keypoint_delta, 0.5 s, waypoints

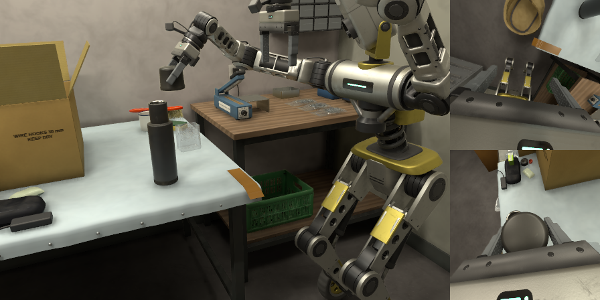R -189 166 1137, -61 75 -25, -38 0 92, 77. L 135 106 968, 0 100 0, -47 0 88, 110. Camera 500, -2 34 94, 100 5 0

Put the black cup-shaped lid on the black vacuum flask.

R460513449496498509503498491 L500500500
